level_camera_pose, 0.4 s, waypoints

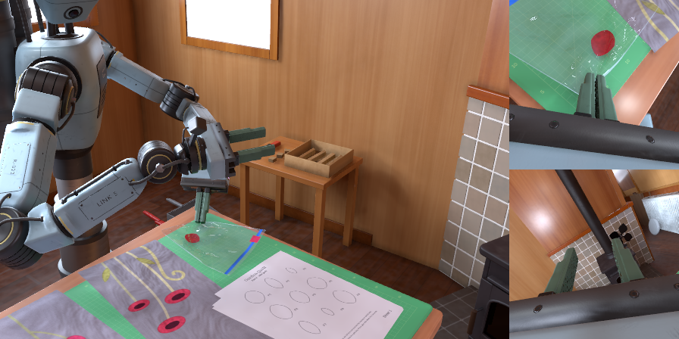R 21 378 958, 95 -8 30, 31 29 -91, 46. L -126 638 1111, -9 71 -70, -99 0 13, 2. Camera 661, 0 42 91, 100 -1 0
R505594490595492530531529409046 L468659528491571430401500513002

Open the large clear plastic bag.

R504600492592494539539523411046 L468660528491571430401500513040
